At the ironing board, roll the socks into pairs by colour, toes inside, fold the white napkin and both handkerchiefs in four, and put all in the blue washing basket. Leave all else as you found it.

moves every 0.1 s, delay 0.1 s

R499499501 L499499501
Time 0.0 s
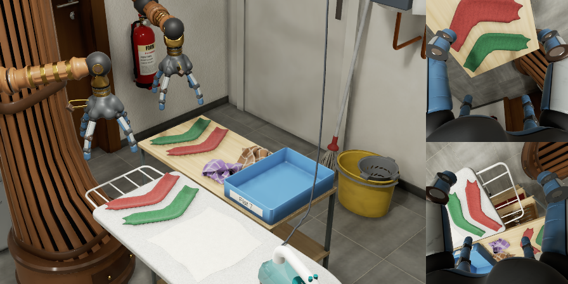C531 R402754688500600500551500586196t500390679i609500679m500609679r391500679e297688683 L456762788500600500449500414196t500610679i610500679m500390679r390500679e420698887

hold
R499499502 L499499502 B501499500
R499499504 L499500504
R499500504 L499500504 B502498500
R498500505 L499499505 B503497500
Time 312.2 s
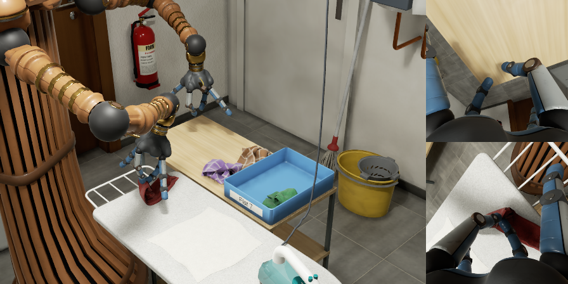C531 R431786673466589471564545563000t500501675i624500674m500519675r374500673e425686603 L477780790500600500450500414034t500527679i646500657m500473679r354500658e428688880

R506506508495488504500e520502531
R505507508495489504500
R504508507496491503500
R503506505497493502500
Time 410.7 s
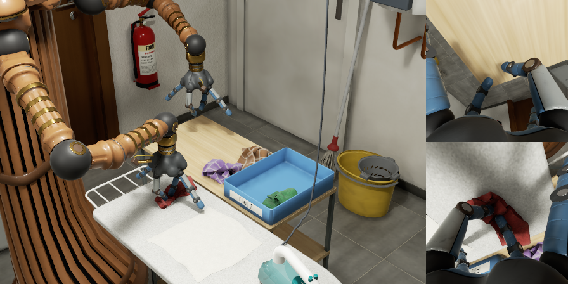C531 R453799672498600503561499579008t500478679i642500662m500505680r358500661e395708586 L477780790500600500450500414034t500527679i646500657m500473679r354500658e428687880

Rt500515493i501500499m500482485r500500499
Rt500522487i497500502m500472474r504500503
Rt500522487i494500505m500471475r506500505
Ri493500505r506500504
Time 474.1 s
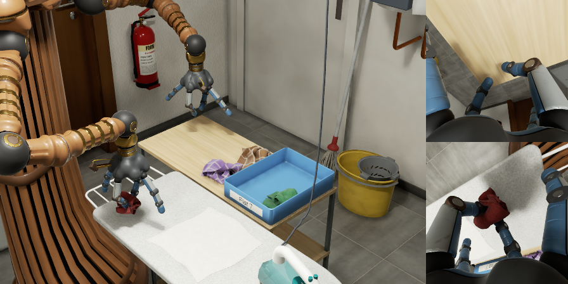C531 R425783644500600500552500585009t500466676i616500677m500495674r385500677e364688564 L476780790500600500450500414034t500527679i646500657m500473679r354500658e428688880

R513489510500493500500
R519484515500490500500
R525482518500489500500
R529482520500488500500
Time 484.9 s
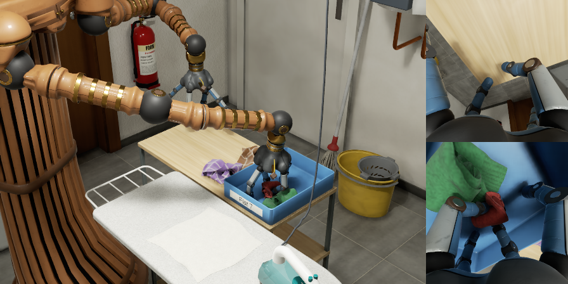C531 R539802683489598514436482575009t500467677i577500679m493495675r423500679e447706657 L476780790500600500450500414034t500527679i646500657m500473679r354500658e429696882

Rm507506502
Rm504506502
Rm503506502
Rm502506502
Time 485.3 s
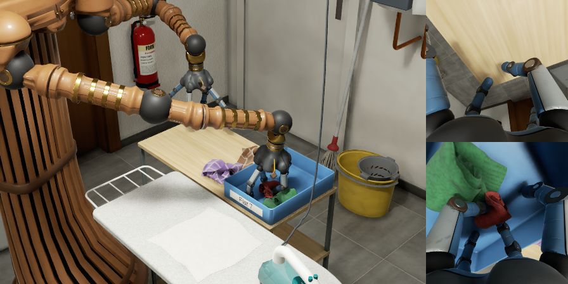C531 R539802683489598513436483575019t500467678i577500679m499505679r423500679e447706656 L476780790500600500450500414034t500527679i646500657m500473679r354500658e429696882

Rm501506502
R495500500m500506502
Rm500506501
Rm500506501
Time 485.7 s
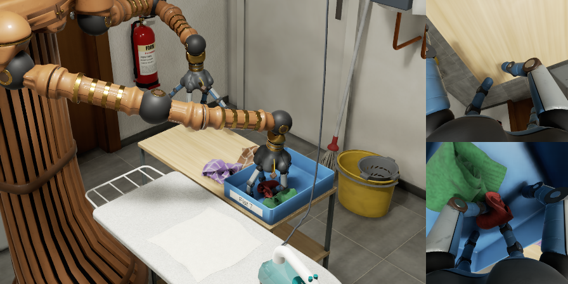C531 R539802683489598513436483575026t500467678i577500679m500512682r423500679e446706656 L476780790500600500450500414034t500527679i646500657m500473679r354500658e429696882

R496500500500500500500m500506501
Rm500506501
Rm500506501
Rm500506501
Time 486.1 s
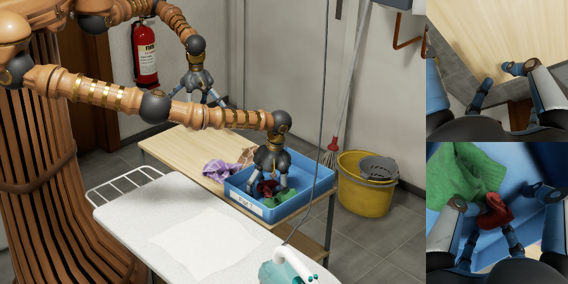C531 R539802683489599513436483575033t500467678i577500679m500519682r423500679e446706655 L476780790500600500450500414034t500527679i646500657m500473679r354500658e429696882

Rm500506501
Rm500506500
Rm500506500
Rm500506500
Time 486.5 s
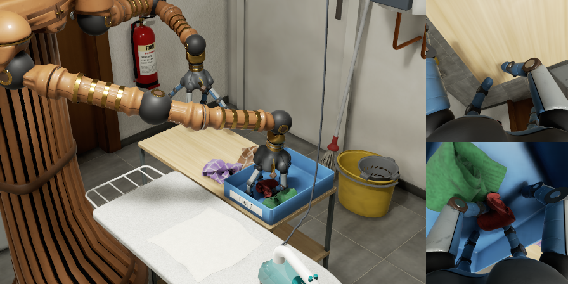C531 R539802683489599513436483575039t500467678i577500679m500526683r423500679e446706655 L476780790500600500450500414034t500527679i646500657m500473679r354500658e429696882

Rm500506500
Rm500506500
Rm500506500
Rm500506500
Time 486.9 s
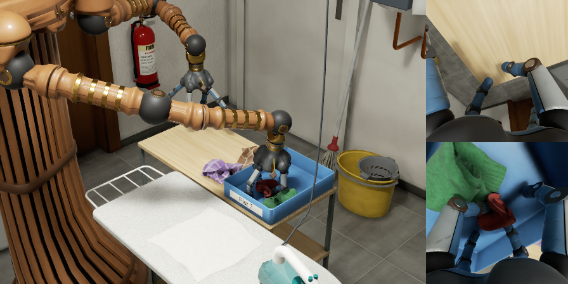C531 R539802683489599513436483575046t500467678i577500679m500533683r423500679e446706655 L476780790500600500450500414034t500527679i646500657m500473679r354500658e429696882

Rm500506500
Rm500506499
Rm500506499
Rm500506499
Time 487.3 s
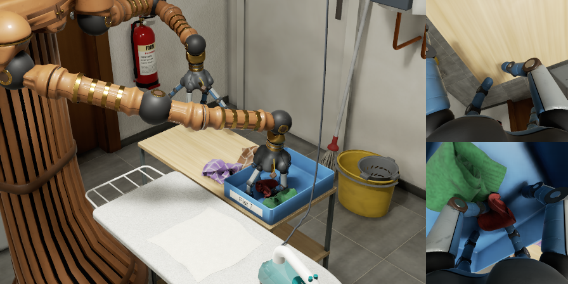C531 R539802683489599513436483575053t500467678i577500679m500539682r423500679e446706655 L476780790500600500450500414034t500527679i646500657m500473679r354500658e429696882

Rm500506499
Rm500506499
Rm500506499
Rm500506499
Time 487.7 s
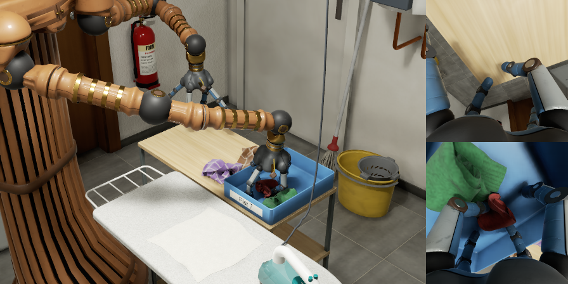C531 R539802683489599513436483575060t500467678i577500679m500546681r423500679e446706655 L476780790500600500450500414034t500527679i646500657m500473679r354500658e429696882

Rm500506498
Rm500506498
Rm500507499
Rm500509500
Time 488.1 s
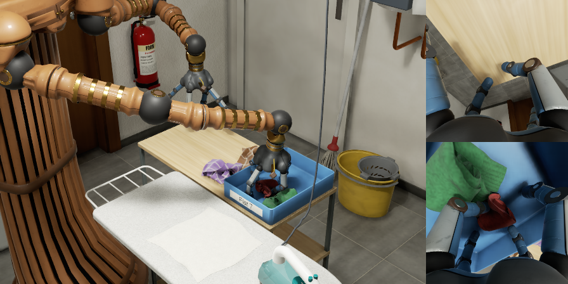C531 R539802683489599513436483575067t500467678i577500679m500553679r423500679e446706655 L476780790500600500450500414034t500527679i646500657m500473679r354500658e429696882

hold
hold
hold
hold
R496499499
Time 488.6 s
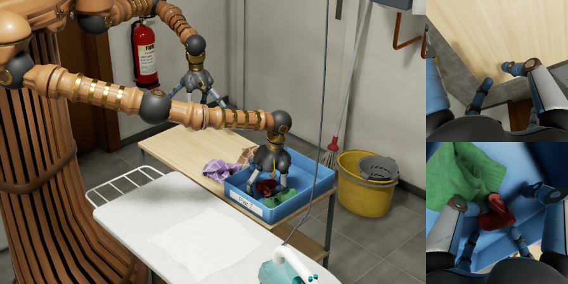C531 R539802683489599513436483575073t500467678i577500679m500560679r423500679e446706655 L476780790500600500450500414034t500527679i646500657m500473679r354500658e429696882

R497497499
R497493499
R497489499
R497485499
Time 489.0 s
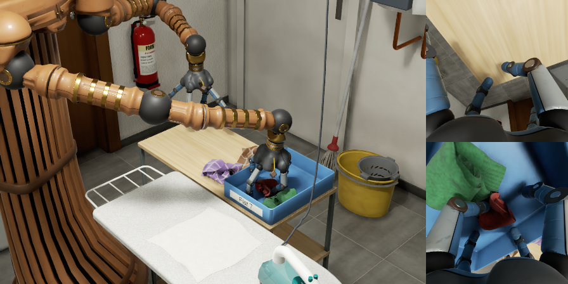C531 R539799683489598513436483575075t500466679i577500679m500560679r423500679e446705653 L477780790500600500450500414034t500527679i646500657m500473679r354500658e429696882

R497483499
R497483500
R497484500499500499500
R496484500
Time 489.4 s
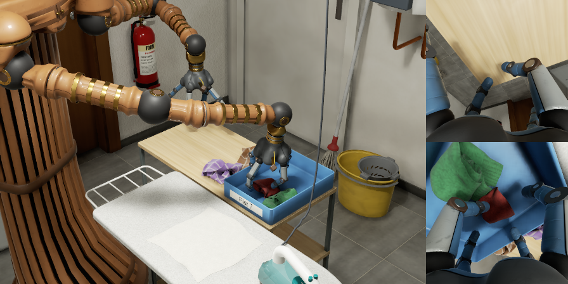C531 R539793683490599512436484575075t500466679i577500679m500560679r423500679e446701648 L476780790500600500450500414034t500527679i646500657m500473679r354500658e429696882

R496484500
R497484500499500499500e503490500
R497484500e502489499
R496484501499500499500
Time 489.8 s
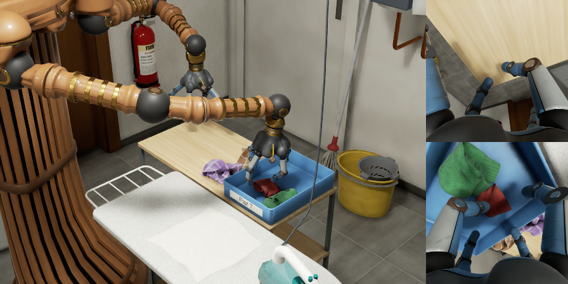C531 R538786684491599511436486575075t500466679i577500679m500560679r423500679e446697644 L476780790500600500450500414034t500527679i646500657m500473679r354500658e429696882

R495485501498500499500
R495485501498500499500
R495485501499500499500
R496485501499500498500
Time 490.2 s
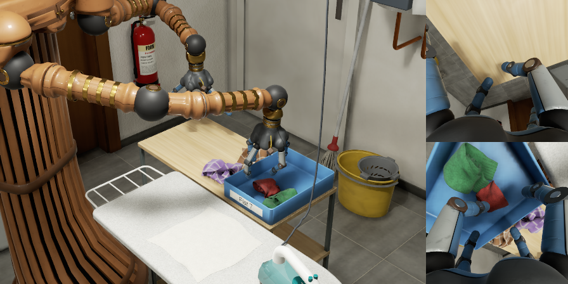C531 R537780684493599508436489576075t500466679i577500679m500560679r423500679e446693639 L476780790500600500450500414034t500527679i646500657m500473679r354500658e429696882

R496488501
R496492501
R497495500500499500500
hold
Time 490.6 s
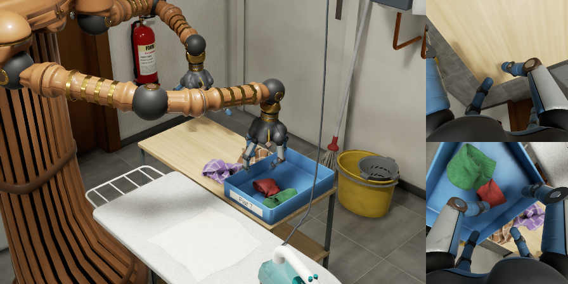C531 R536776685494600507435491576075t500466679i577500679m500560679r423500679e445691637 L476780790500600500450500414034t500527679i646500657m500473679r354500658e429696882

R498498500500500500500
hold
hold
R488497488499507500500t500503500i531500498m500497500r470500498e495497485 L501496495500508500500t500497500m500503499
R477495478498514499500t500509500i569500478m500491500r431500479e490494465 L504494490500516500500t500498499i499500501m500505498r501500501
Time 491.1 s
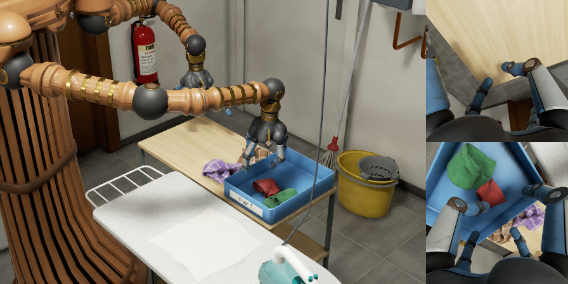C531 R534776683494600506438492578074t500466679i582500680m500559679r417500679e444691633 L477779790500600500445500416033t500526679i646500657m500474679r354500658e430695881

R472495472498517499500t500508500m500488500e485494458 L504493486500519500500t500493497i495500504m500512495r505500504
R471496473499517499500i539500480m500488500 L504493484500519500500t500499499i499500500m500502499r499500500
R471496474499516500500t500504500m500487500 L505493483500518500500t500495498i497500503m500506497r503500503
R471496475498516500500m500487500 L504494482500518500500t500502502i503500497m500495503r497500497
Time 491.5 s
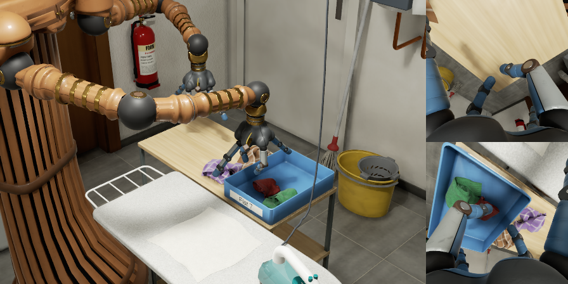C531 R522774672498600504460495592052t500474679i646500658m500546679r356500659e436688614 L479777783500600500424500435022t500522677i644500659m500480676r356500659e438692878

R471496475498516500500m500487500e481497469 L504495481500518500500t500500501i501500499m500501500r499500500
R470497474498516500500m500487500e479495469 L504495479500518500500t500497499i497500502m500506498r503500502
R469498473498517500500m500487500e479497471 L504495476500518500500t500501501i505500496m500497502r497500497
R468499472499517500500t500503499m500495498r499500499e477497471 L504496474500519500500i508500493m500495502
